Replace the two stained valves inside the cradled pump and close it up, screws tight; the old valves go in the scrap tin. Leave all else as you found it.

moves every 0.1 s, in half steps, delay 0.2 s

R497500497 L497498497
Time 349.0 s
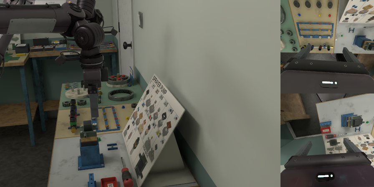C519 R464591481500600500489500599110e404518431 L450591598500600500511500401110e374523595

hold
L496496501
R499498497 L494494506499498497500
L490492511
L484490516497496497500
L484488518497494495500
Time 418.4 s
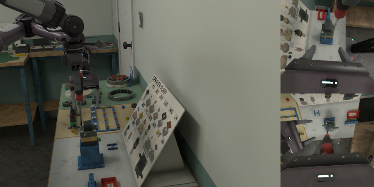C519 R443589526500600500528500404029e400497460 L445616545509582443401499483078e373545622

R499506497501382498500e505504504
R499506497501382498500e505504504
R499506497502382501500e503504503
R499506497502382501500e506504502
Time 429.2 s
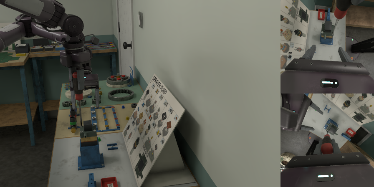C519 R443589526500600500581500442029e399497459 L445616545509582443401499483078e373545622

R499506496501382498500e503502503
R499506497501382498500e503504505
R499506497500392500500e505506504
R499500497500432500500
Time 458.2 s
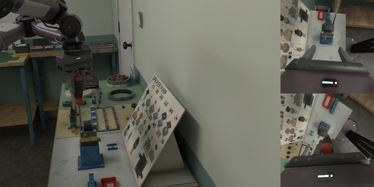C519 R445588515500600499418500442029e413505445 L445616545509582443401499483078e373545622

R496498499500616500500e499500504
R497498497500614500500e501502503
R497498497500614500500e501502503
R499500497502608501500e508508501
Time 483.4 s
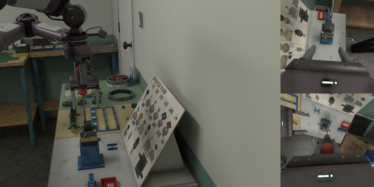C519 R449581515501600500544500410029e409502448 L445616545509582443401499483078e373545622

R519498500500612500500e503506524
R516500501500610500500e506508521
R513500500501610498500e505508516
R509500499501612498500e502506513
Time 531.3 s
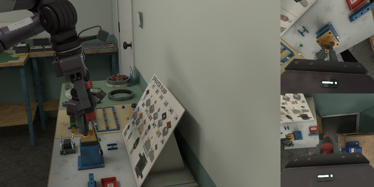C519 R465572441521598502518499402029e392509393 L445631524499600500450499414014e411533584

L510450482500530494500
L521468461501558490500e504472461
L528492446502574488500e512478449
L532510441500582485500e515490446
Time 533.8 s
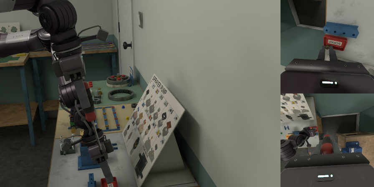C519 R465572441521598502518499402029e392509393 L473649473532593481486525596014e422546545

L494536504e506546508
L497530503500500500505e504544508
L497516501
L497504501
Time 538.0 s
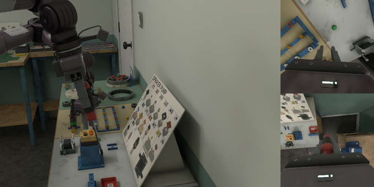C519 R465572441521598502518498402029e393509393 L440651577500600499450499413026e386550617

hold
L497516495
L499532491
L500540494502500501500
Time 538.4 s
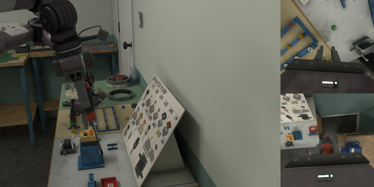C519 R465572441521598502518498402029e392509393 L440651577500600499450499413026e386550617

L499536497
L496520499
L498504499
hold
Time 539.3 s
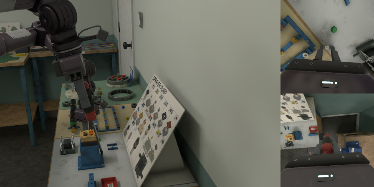C519 R465572441521598502518498402029e392509393 L440659575500600500450500413026e389553615

hold
hold
hold
hold
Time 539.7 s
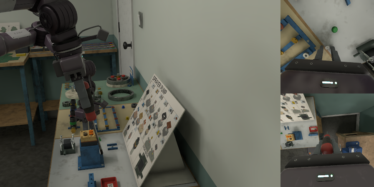C519 R465572441521598502518498402029e392509393 L440660576500600499450499413020e389553615

hold
L498494499500500500497
L498472499
L497444497
L498418480e497462497
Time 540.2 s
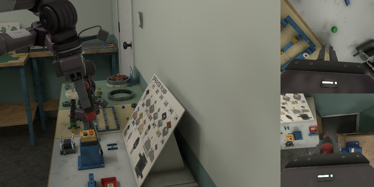C519 R465572441521598502518498402029e392509393 L440659576500600499450499413014e389553615

L501404456
L504414428
L508434404e552468456
L510448390e561454440
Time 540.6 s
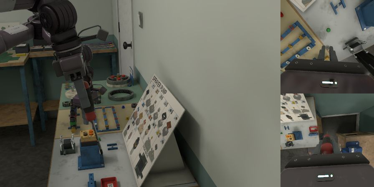C519 R465572441521598502518498402029e392509393 L441641569500600499450499413014e387546615

L510456385e563454430
L507458387e557452422
L506458389e552458418
R496498501 L507464399e543472424
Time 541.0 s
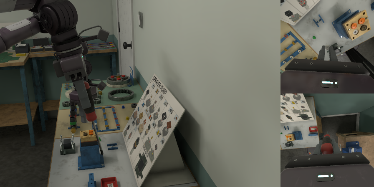C519 R465572441520598502518498402029e393509393 L443630545500600500450499413014e399537603

L506476416
L503500451
L499524483
L497522501
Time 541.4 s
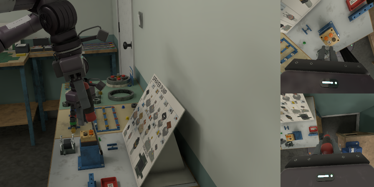C519 R465572440521598502518499402029e392509393 L445623525500600500450500413014e409530587

hold
hold
hold
L498498499
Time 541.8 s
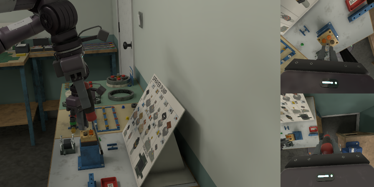C519 R465572441520598502518498402029e392509393 L445627524500600499450499413014e410533585

hold
hold
hold
hold
hold
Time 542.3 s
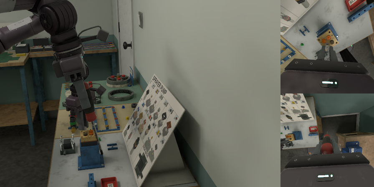C519 R465572441521598502518499402029e392509393 L445627524500600499450499413014e410533585

L497498503
hold
L497500503
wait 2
L497504501
L498510499501500498500
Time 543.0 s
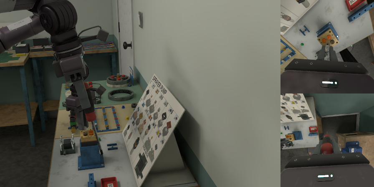C519 R465572441521598502518499402029e392509393 L445627524500600499450499413014e410533586

L500510500
L497508501
L497506501
L497504501
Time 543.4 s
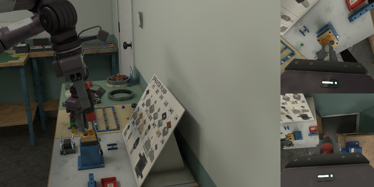C519 R465572441521598502518499402029e392509393 L445629524500600500450500413014e411533585

L497502503
hold
hold
L499500502
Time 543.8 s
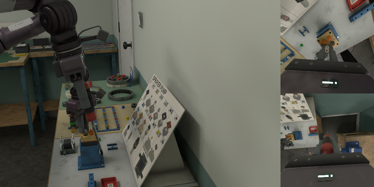C519 R465572441521598502518499402029e392509393 L445630524500600500450500413014e411534585

hold
L498500499
hold
L496500501
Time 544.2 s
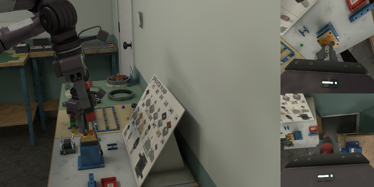C519 R465572441521598502518499402029e392509393 L445630524500600500450500413014e411534585

hold
L497502501
hold
L497502501
hold
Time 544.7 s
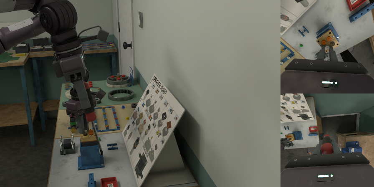C519 R465572441521598502518498402029e392509393 L445631524500600500450500413014e411534585

hold
hold
hold
hold
L497498501500500500506
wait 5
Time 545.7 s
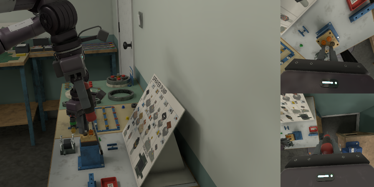C519 R465572441521598502518499402029e392509393 L445631524500600500450500413017e411535585

L497486503
L497462503
L498454499500518500500e491472495
L497468495500548500500e494470486
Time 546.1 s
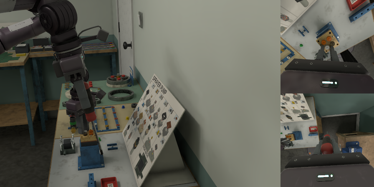C519 R465572441521598502518499402029e392509393 L445630524500600500450500413020e411534585

L499484491500570500500
L499492489500578500500
L501496490500580500500
L501498492500580500500e500482479
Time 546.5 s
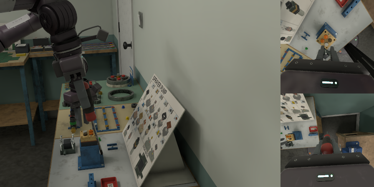C519 R465572441521598502518498402029e392509393 L445623523500600500426500433020e409528584

L499498491501578498500e499480479
L499496489501578498500e500482479
L499496491500580500500e500484481
L501496492500580500500e498482480
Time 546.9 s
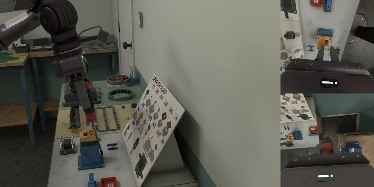C519 R465572441520598502518499402029e392510393 L446622521500600500401500487020e409524580

L499498491500574500500
L499500491498566499500
L499510496500548500500
L498524499500524500500
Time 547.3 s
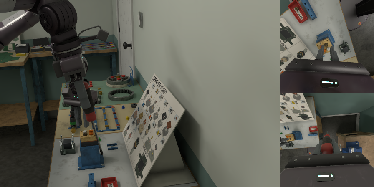C519 R465572441521598502518499402029e392509393 L446622518500600500410500544020e409521576

L497524501500508500500
L497512501
hold
hold
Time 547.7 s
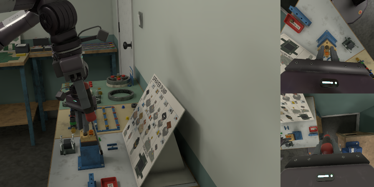C519 R465572441521598502518499402029e392509393 L446626517500600500423500564020e410522574

hold
hold
hold
hold
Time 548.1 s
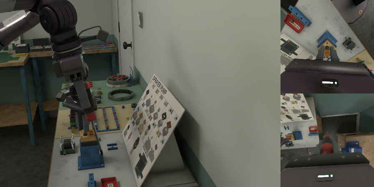C519 R465572441521598502518499402029e392509393 L446626517500600500423500564020e410522574

L497510501
L497518501498500499500
L497520503
L497516503501500498492
L497510501
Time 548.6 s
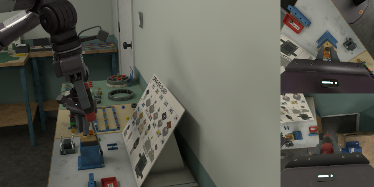C519 R465572441521598502518499402029e392509393 L446629517500600499423500564020e411523574

hold
hold
L497498501498500499496
hold
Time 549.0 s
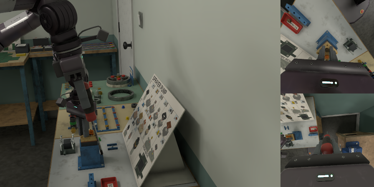C519 R465572441521598502518499402029e392509393 L446631517501600500423500564014e411524574

L497496501
L497476501e493484496
L499458497500502500500
L511456478498514493500
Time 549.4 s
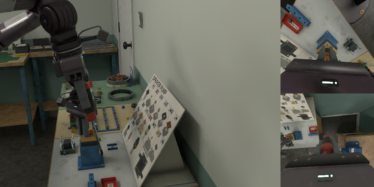C519 R465572441520598502518499402029e392509393 L446630517501600499423501564014e411524574

L529470455496528486500
L545500431494540479500
L557526415492546474500
L558538411492550472500e525526441
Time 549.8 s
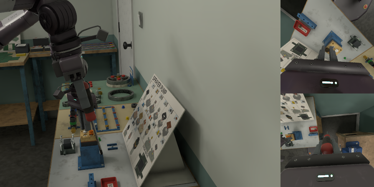C519 R465572441521598502518498402029e392509393 L449623512505600497431506572014e410520571

L557542413493550470500e523528436
L554548418495546471500
L546558429496540473500
L530566451498528480500
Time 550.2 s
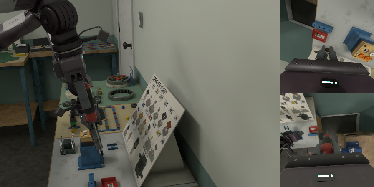C519 R465572441520598502518499402029e393509393 L462630493522597488463520591014e415524558

L516568476499514489500
L504556493e518556495
L497538501499502497500
L498518506
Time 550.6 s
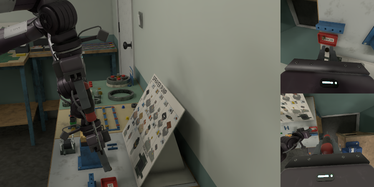C519 R465572441521598502518499402029e392509393 L470644481531593481487524596014e419534549

L497506503
hold
hold
hold
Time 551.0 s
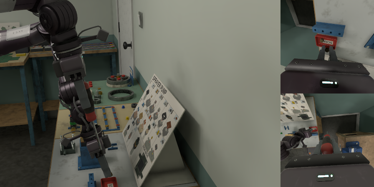C519 R465572441521598502518498402029e392509393 L470649481532593480488525596014e421540549

hold
L497516501500498500500e506528500
L499532502e510546503
L499536502e509550505
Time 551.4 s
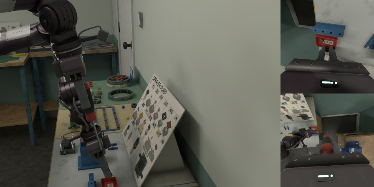C519 R465572441521598502518499402029e392509393 L470650481532593480488525596014e421540549

L499530502500500500510e506544506
L497516501500500500505e504528501
Le502514501
hold
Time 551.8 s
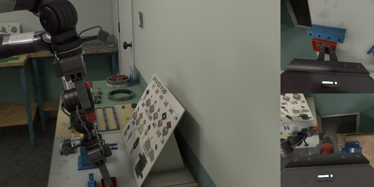C519 R465572441520598502518499402029e392509393 L470657481532593480487525596014e422549551

L497494501
L497470501
L497440501
L499410504
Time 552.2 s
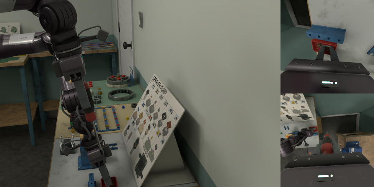C519 R465572441521598502518499402029e392509393 L470657481532593481487525596019e423550551

L497390510500496500507e485434520
L496396539494478504500e482440543
L493416573489458507500
L494448605486442510500
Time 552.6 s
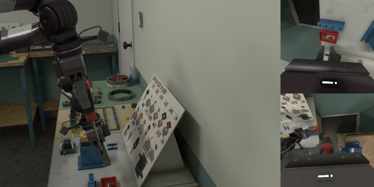C519 R465572441520598502518499402029e392509393 L470639482532593481486525596019e420539556

L494476622484432512500
L494488628484428512500e472508594
L491490625484428512500e465508590
L491488625484428512500e458508585
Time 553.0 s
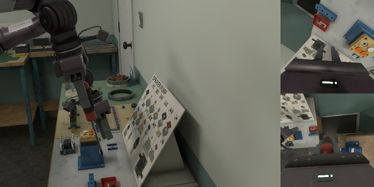C519 R465572441521598502518499402029e393509393 L469627506533593486442532575026e415534575

L491488625484428512500e453510581
L491488627482428509500e448512576
L491488625482428509500e446514571
L491488625482428509500e447518561
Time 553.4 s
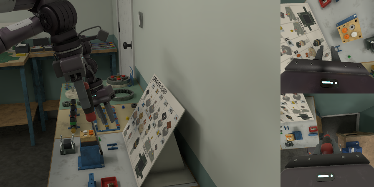C519 R465572441521598502518499402029e392509393 L468624533532594491410533528026e406536595

L491488625485428508500e444516556
L491488625486428506500e445514547
L491486625486428506500e447514542
L491488625486428506500e451516535
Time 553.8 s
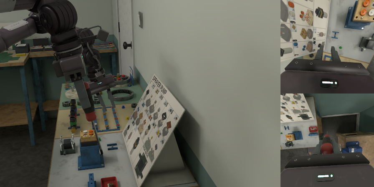C519 R465572441521598502518498402029e392509393 L466622561530595496408527472026e392539610

L492488623486428504500e458512526
L492488623487428502500
L492486623487428500500
L492488623487426500500
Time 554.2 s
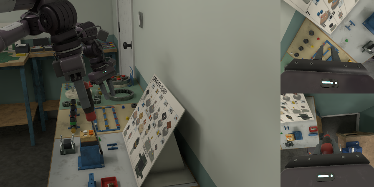C519 R465572441521598502518498402029e392510393 L465619589528596500436518425026e380542618

L492486623487426500500
L492486623489428503500e493500502
L491488619489430503500e508494496
L492488609489434501500
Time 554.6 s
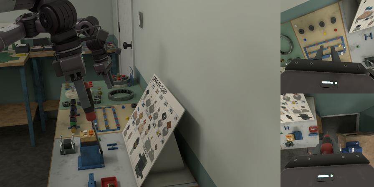C519 R465572441521598502518498402029e392509393 L464617616525597505487509401026e373545622

L493490594492442499500
L494490570494456500500
L494492544497472501500
L496494520500486500500
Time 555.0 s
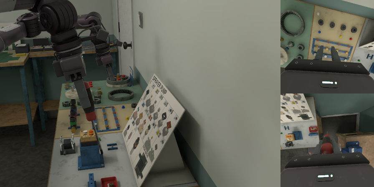C519 R465572441521598502518498402029e393509393 L462615640521597508534501406026e374545621

L497496503
hold
L499498497
hold
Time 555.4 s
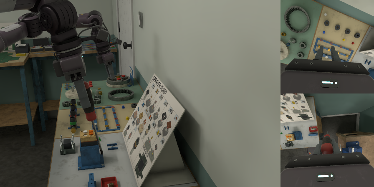C519 R465572441521598502518498402029e392509393 L462614644520598509542500409026e376545621

B499505497
B498515491
B496526484
B494535479
B493543474
